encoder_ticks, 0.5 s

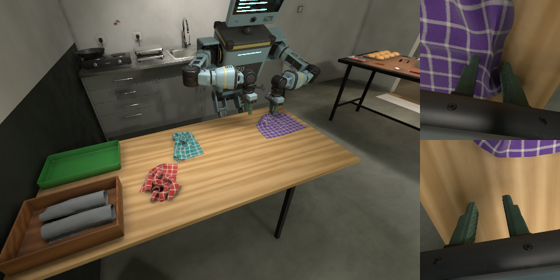R joints 109 41 -91 116 -96 85 -14, 435 -147 105, 1 5 -100, 100 0 1, 35. L joints 87 27 -81 114 -114 93 -6, 396 65 26, 0 -5 -100, -100 0 0, 30. Torso joints 424. Base. Camera 1365 -726 681, -76 27 -59, 36 93 -4
3284,2515,1013,3371,957,3009,1884,35,3035,2358,1123,3342,751,3101,1974,30,424,0,0,2048

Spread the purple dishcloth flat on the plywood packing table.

3275,2469,1014,3285,953,3003,1844,43,3073,2366,1158,3346,803,3134,1964,43,424,0,0,2048
